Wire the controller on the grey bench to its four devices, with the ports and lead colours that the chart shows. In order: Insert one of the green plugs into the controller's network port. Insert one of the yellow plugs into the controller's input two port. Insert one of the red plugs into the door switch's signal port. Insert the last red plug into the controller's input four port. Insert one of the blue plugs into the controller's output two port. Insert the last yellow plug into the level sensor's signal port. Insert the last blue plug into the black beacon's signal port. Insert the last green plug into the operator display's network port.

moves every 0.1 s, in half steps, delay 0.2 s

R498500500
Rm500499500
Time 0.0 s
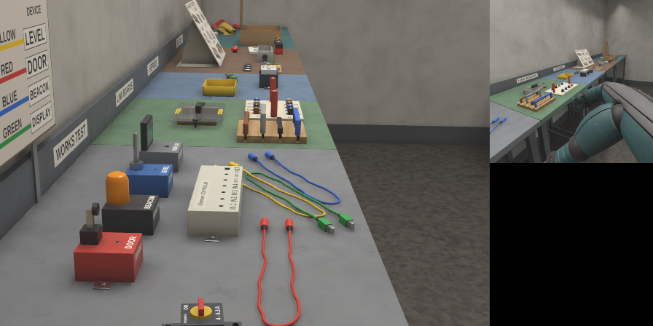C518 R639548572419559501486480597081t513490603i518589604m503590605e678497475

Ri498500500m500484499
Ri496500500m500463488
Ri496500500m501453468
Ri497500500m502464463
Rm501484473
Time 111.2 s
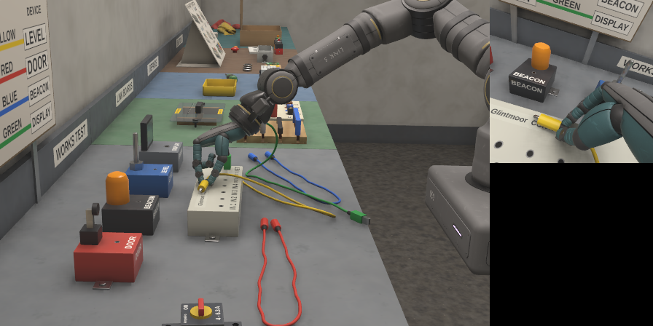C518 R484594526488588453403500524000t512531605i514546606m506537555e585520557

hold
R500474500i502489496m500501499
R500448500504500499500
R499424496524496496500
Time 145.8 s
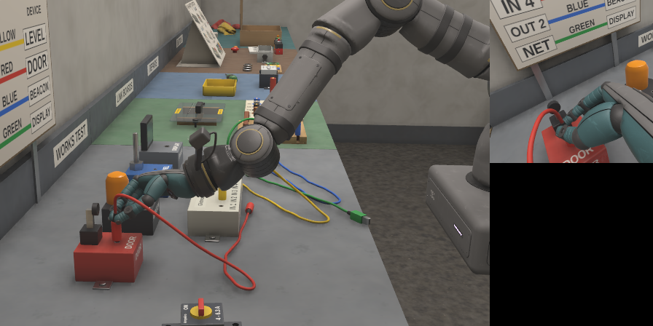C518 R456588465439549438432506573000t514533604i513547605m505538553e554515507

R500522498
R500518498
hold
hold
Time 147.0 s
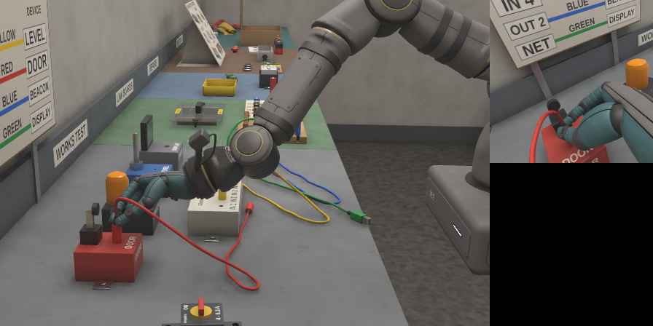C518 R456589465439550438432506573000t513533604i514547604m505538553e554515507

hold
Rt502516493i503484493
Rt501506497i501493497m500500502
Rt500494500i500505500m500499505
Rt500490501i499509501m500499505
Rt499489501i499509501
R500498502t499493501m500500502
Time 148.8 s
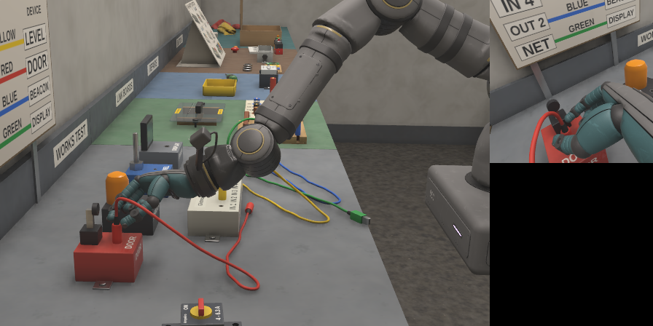C518 R458587466439550438432506573012t513522604i513556605m506537562e556512508

R518440519
R508456508
hold
hold
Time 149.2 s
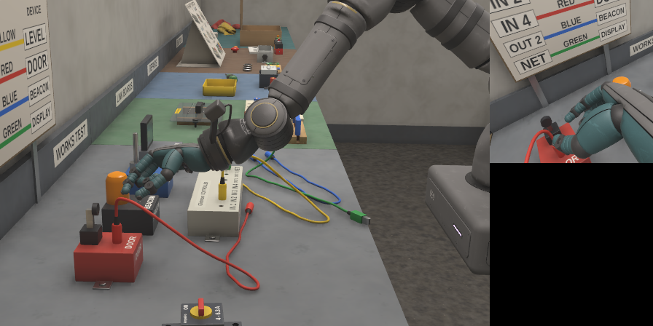C518 R462578470439550438432506573012t513522604i513556605m506537562e562504510

hold
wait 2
R505476505t500502500i500498500
R512452509503498497500t500504500i500495499
R526438519518488484500t500501501i500499500
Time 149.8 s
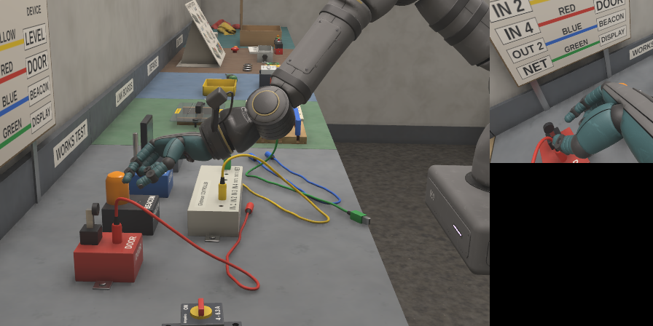C518 R462576470439550438432506573012t513522604i513556605m506537562e563503510

R537444524531480473500t501505499i501494498
R535458523534478471500t500499500i500501500
R531476518527482476500t500499500
R521484514520486484500
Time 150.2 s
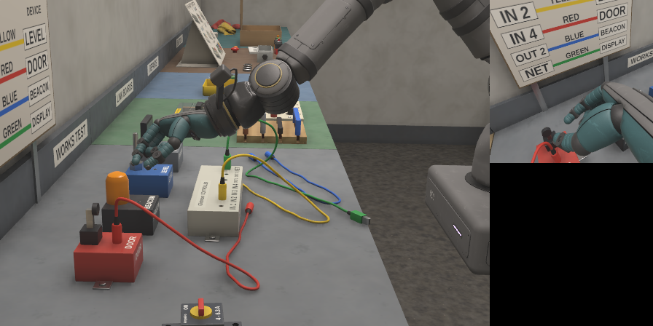C518 R467568473449562441427505569006t513526604i513552604m506537562e573493504

R516486512517488490500e522488479
R516486512517490490500e512492528
R517488515518490486500e506494557
R531492518530484479500
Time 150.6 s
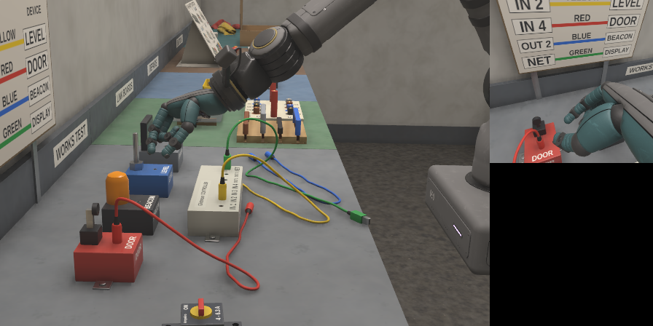C518 R471565475459573445422504563009t513524604i513554605m506537562e578490498

R542490521542474473500
R551492525553468470500
R555494526557464469500
R553500526561464472500
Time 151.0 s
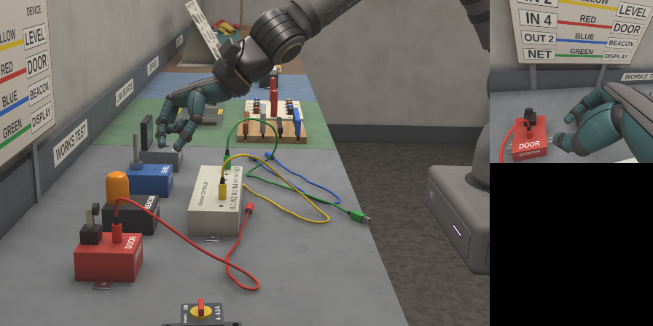C518 R476563478473586456417503556009t513524604i513554605m506537562e580489507

R553506526562464474500
R551514525563466477500
R551522525563466479500
R548534522564466481500
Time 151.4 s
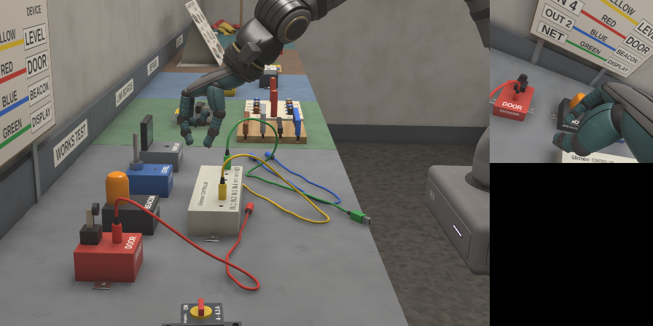C518 R486564483495599486408500538009t513524604i513554605m506537562e582488508

R545544519565466485500
R538556514564466489500
R531566510562468493500
R519570507545476495500
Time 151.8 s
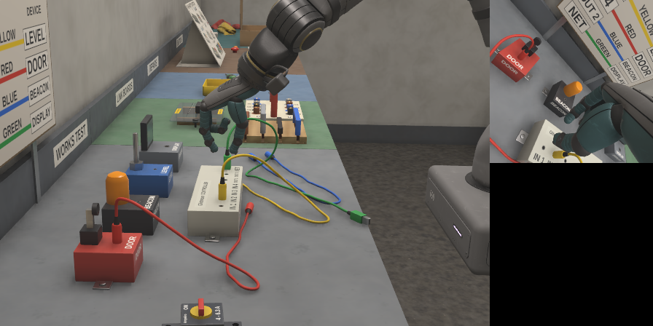C518 R495570488504597523402500519009t513524604i513554605m506537562e582488505

R509564504525486498500
R503546503
hold
hold
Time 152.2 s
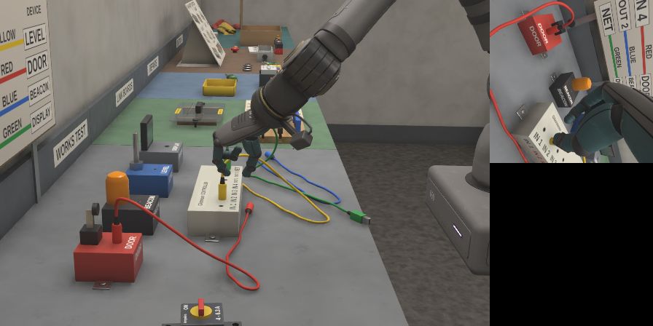C518 R498581490503588547400500506009t513524604i513554605m506537562e576491502

hold
hold
R500522500500502500500
R500546498500506498500
R502580499500510498500
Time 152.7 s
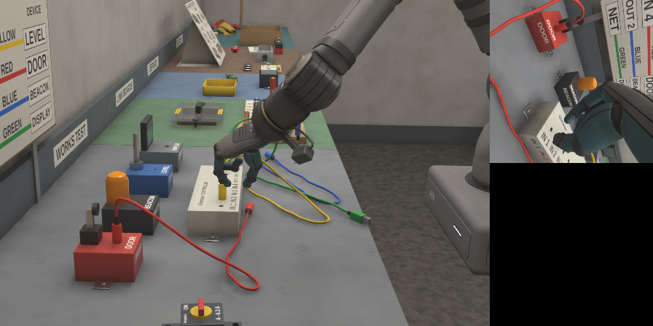C518 R498583490502588547400500506009t513524604i513554605m506537562e575492502

R502598499500512498500
R504594499500510500500
R502576500
R501556502
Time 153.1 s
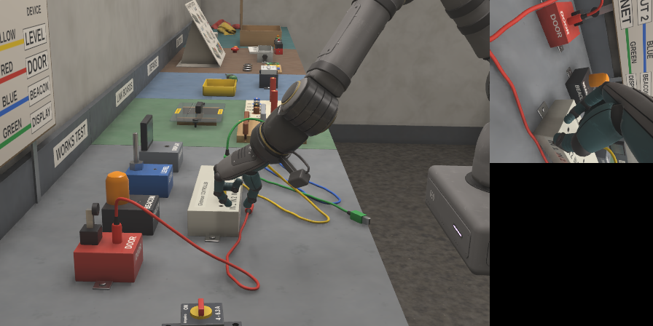C518 R498596489506588547401501511009t513524604i513554605m506537562e566499500

R501542504
R501528502
hold
hold
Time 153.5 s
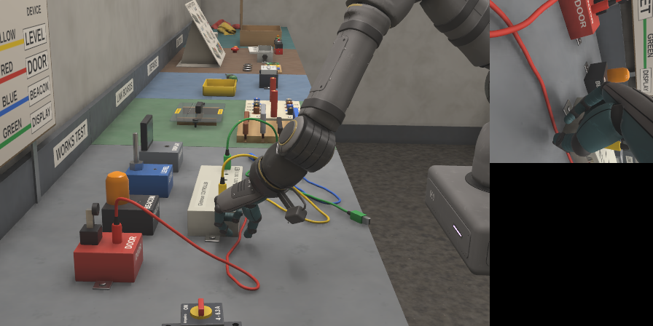C518 R499605490506588547401500513009t513524604i513554605m506537562e562504499

hold
Rt500502500i500499500
Rt500505500i500496500
hold
Rt501505500
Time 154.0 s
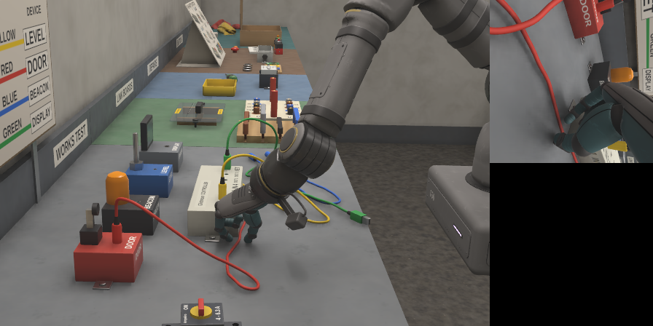C518 R499606489506588547401500513007t512525604i513554605m506537562e562504499

Rt501504500i501495500
Rt501504500i501495500
Rt500504500i501494500
Rt500504500i501493499
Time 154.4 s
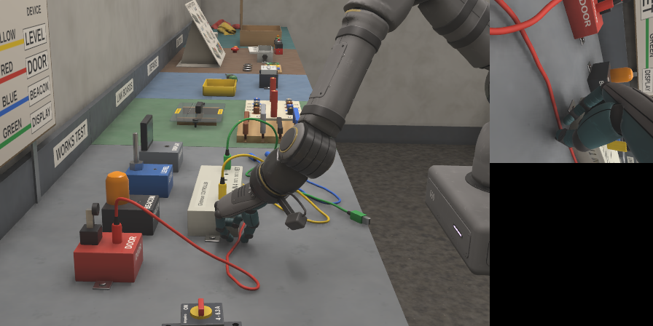C518 R499606489506588547401500513001t513531604i513552606m506537562e562504499

Rt500504500i501492499
Rt500504500i501492499
Rt500504500i501492499
R501504502t500505500i502492498
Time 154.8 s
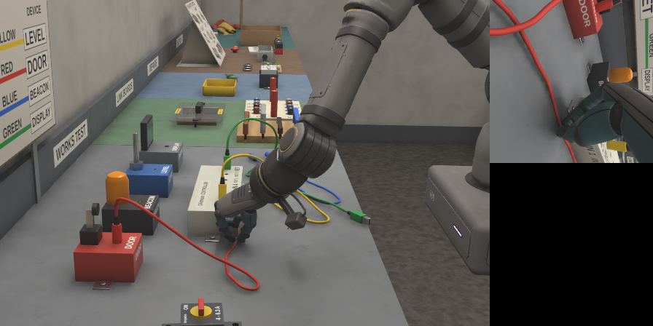C518 R498606489506588547401500513000t513535605i513548606m506537562e562504499

Ri501495499
Rt500506498i501491497
Rt500511496i502485495m500500497
Rt501514495i503483494
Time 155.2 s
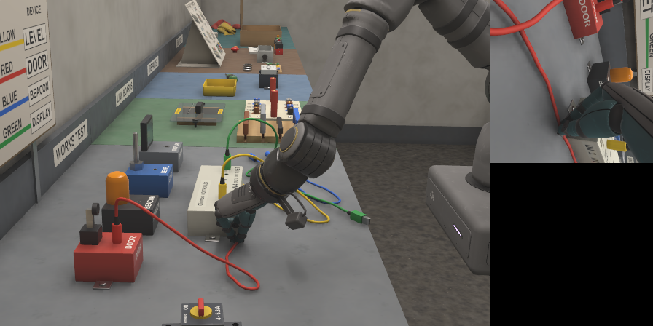C518 R499606489506588547401500513000t513537605i514545606m506537562e562504499

hold
Rm500500497
hold
Rm500500497
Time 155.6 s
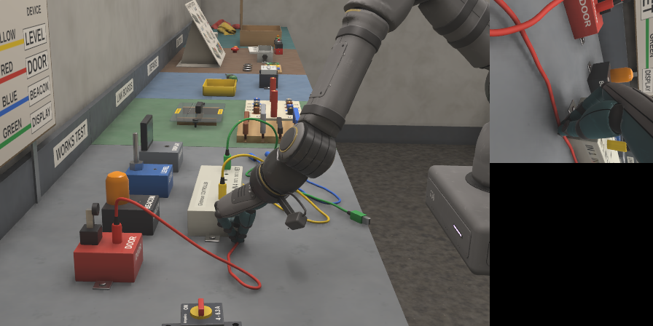C518 R499606489506588547401500513000t513537605i514544606m506537559e562504499

Rm500500497
R515504499498496500500
R530502495498486500500m500500498
R549502492500476500500m500500498
R561502486500470500500m500501498
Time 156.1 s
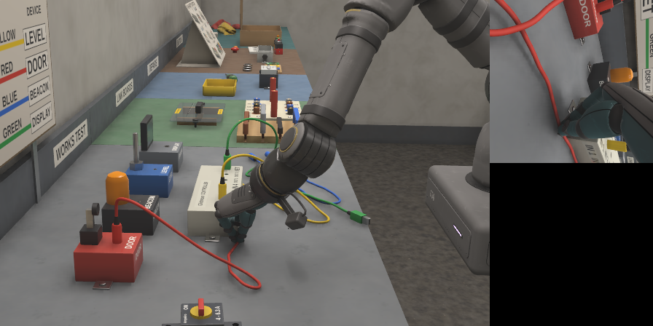C518 R499606489505588547401500512000t513537605i514544606m506537555e563503499

R564502481500468498500
R566502475499466498500
R561502470499464498500
R560502465499464498500
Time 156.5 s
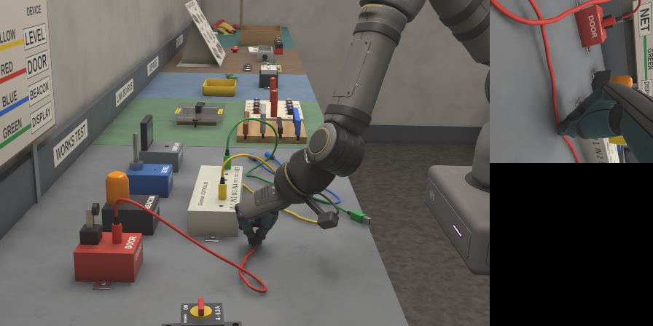C518 R508606487497588547400500495000t513537605i514544606m506538553e568498499

R552502464500466500500
R544500465500472500500
R529502476500480500500
hold
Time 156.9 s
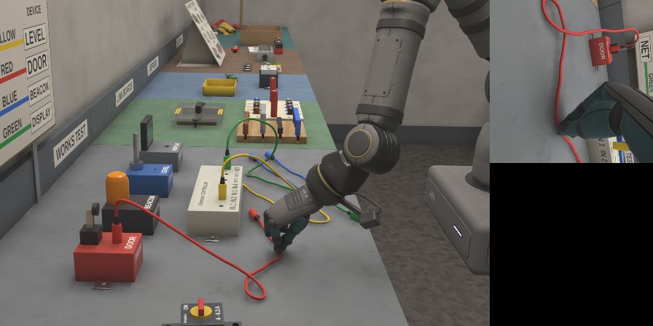C518 R517606481488588545403500475000t513537605i514544606m506538553e572494498

hold
hold
R500500502500500500500
hold
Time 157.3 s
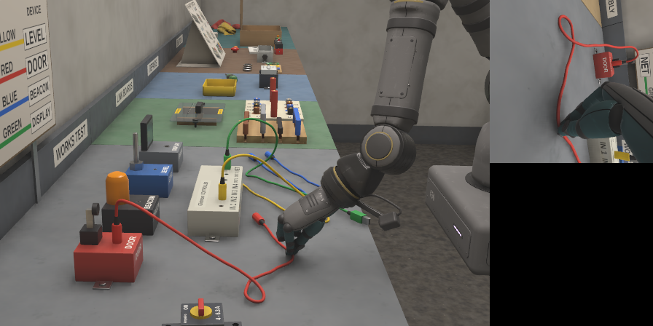C518 R520606478485588544405499469000t513537605i514544606m506538553e573494498

hold
hold
hold
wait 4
Rt501513496i502487495
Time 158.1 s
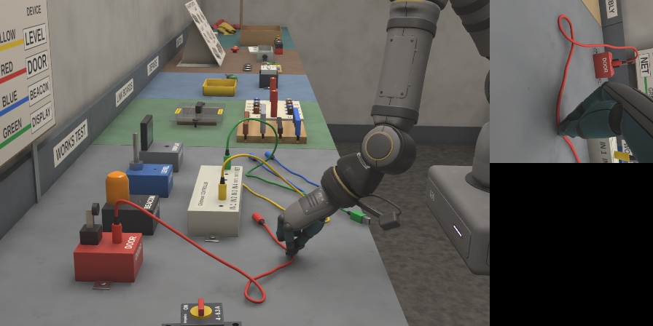C518 R520606478485588545405499469000t513536605i514543605m506538553e573494498

R502500500t501505498i501495498m500499503
Rt500493499i499506500m500499504
R502500500499498498500t501488499i499511500m500499505
Rt501488498i499513499m500500505
Rt500492499i499513497m500500505
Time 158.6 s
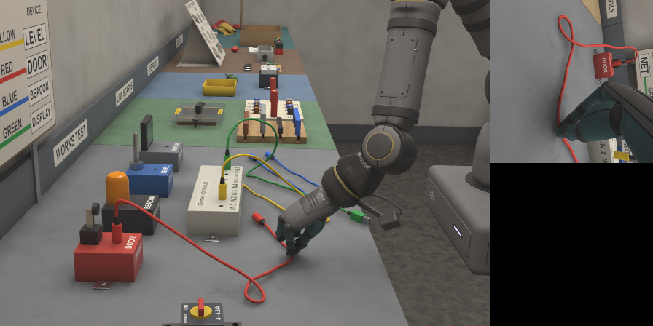C518 R520606478485588544405500469000t512531605i514546606m506537556e573494498

R500500502500500500500t500497500i500507499m500500502
Ri500501501m500500502
hold
Ri500497501
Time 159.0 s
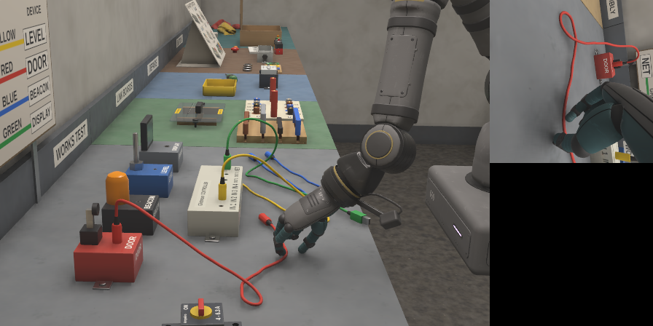C518 R520606478485589544405500469011t513524604i513557605m506537561e573494498

Rm500500501
hold
hold
Ri500498500
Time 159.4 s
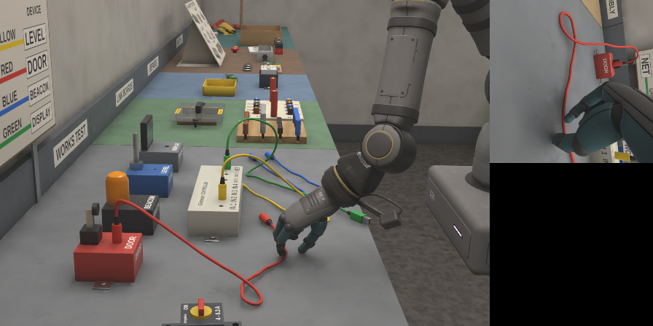C518 R520606478485589544405500469009t513524605i513555606m506537562e573494498

R499492504
R495472511
R489452526i500499499
R476436554502498500500i500500499
R468436579504496501500i500501500
R459450597504494501500
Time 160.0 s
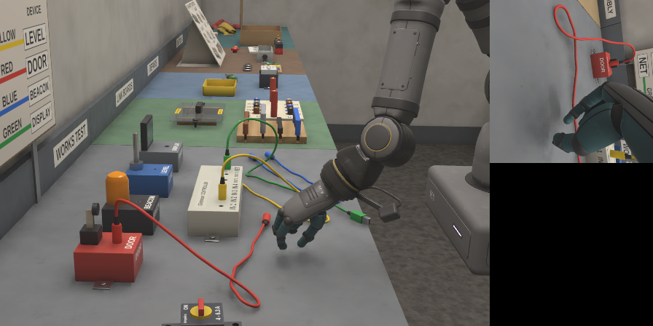C518 R519601481485589544405500469008t513524605i513553605m506537562e579490499

R461468600504494501500
R465482584504496501500
R475488560
R486494532
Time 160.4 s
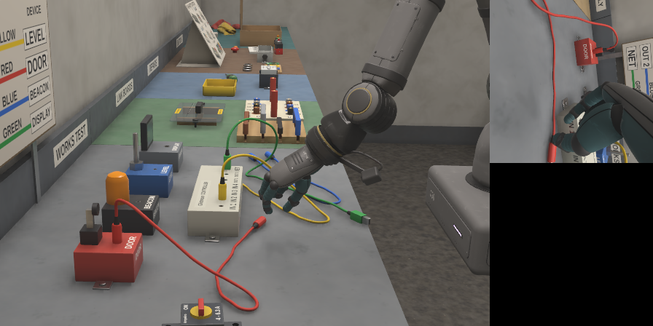C518 R513593496484588545406500465009t513524605i513554605m506537562e586486504

hold
hold
hold
hold
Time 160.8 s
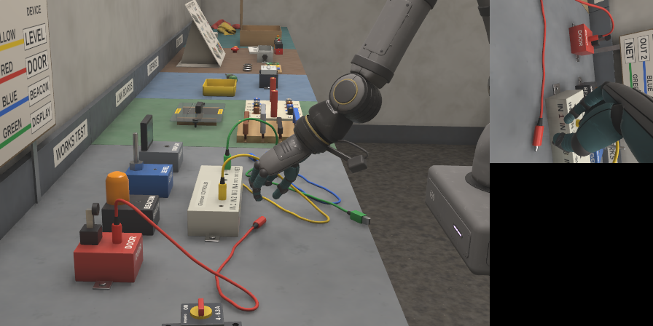C518 R511592501483587546406500465009t513524605i513554606m506537562e586486505

hold
hold
R498500500
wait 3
R498504501500506502500t500501500i500499500
R495510503499516506500
R491518504495534511500
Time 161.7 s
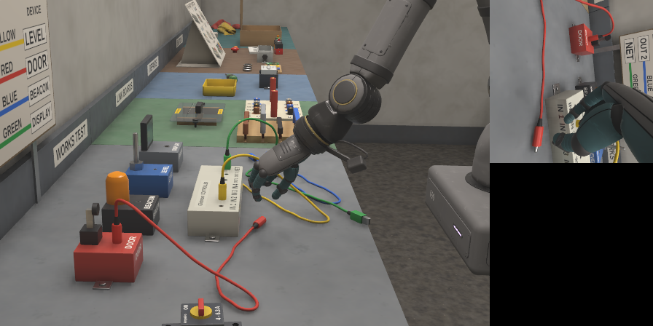C518 R510592501483587546406500466009t513524605i513554606m506537562e586486505

R488526505492546515500
R486532505492552517500
R486536505492548517500
R488540505495536513500
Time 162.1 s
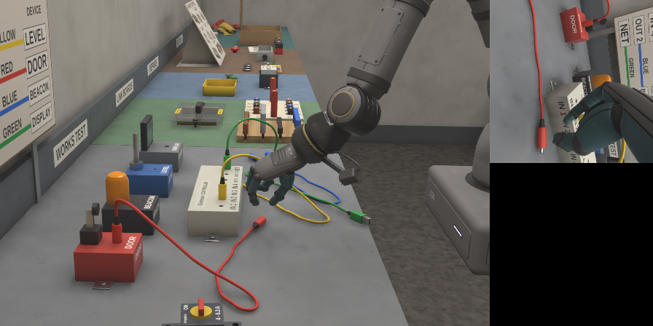C518 R509596502487588547401492488008t513525605i513553606m506537562e579490504

R491540504496524509500
R493540502
R496536501e466528506
R496526501
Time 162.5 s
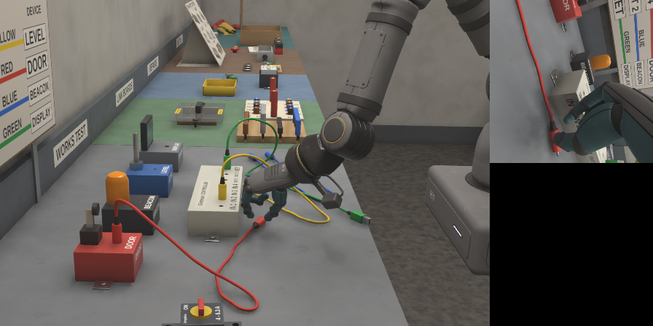C518 R507603502490588546401486505008t513525605i513553606m506537562e570495503

hold
R500504502
hold
hold
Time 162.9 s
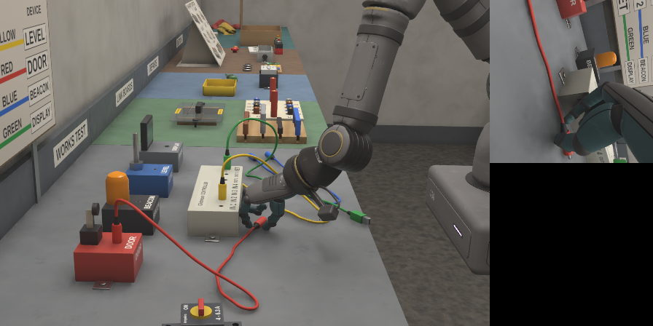C518 R507606502490588546401486506007t512525604i513553606m506537562e568498504

R501504504500500492500
R501504504500500484500
R501504504499500479500
R501504502499500479500t502498501
R501502502498500485500
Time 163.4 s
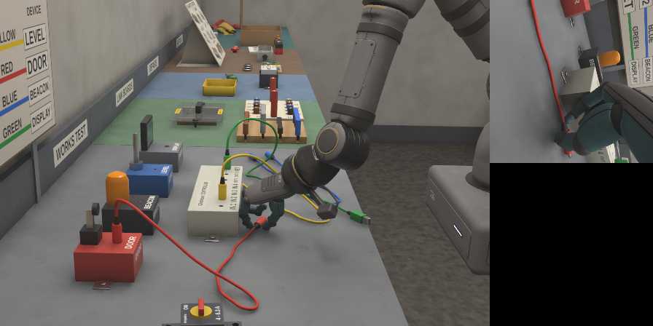C518 R507606502496589546400492506006t512527604i513553606m506537562e568497504

Rt502496501
R500502500499500496500
Rt502496501
hold
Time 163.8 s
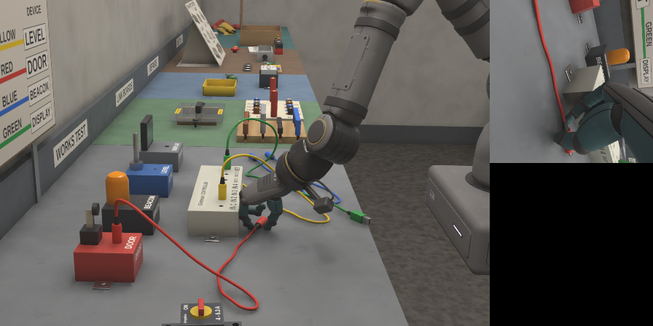C518 R507606502502589545400499506006t512526604i513553606m506537562e569497504

Ri499501500m499500501
Rt501505500i501495500
R500502502
Rt501506500i501494500
Rt500506500i501492500
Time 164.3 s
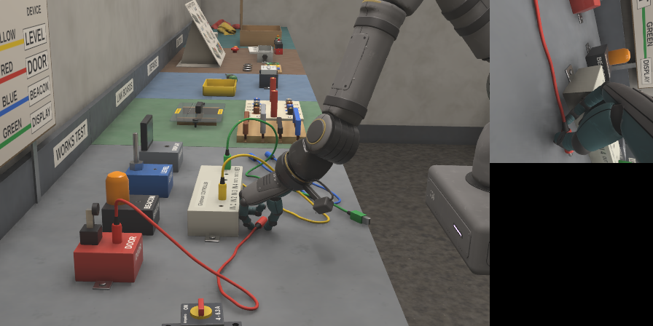C518 R508606502502589545400499506005t512527605i513552606m505536563e569497504

Rt500505500i501492499
Rt500505500i501491499
Rt500504499i501492498
Rt501510496i502485495m500500498
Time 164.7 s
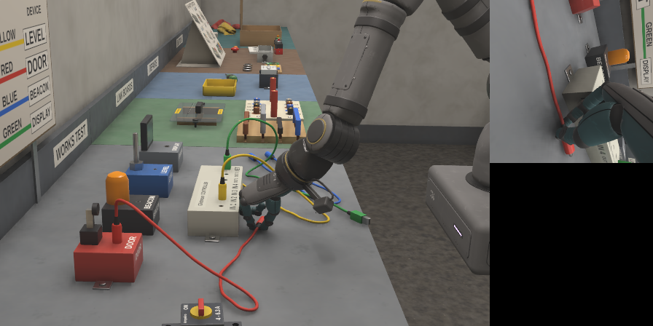C518 R507606502502589546400499506000t513532605i513549607m505536562e569497504

Rt502517494i503481493m501500497
Ri503482493
Ri503483493m500500497
Rt503519493m500500497
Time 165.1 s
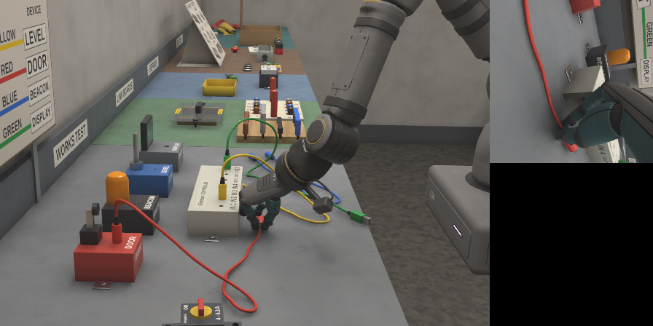C518 R507606502502589546400499506000t511531605i515544606m505536560e569497504

hold
Rm500500497
hold
hold
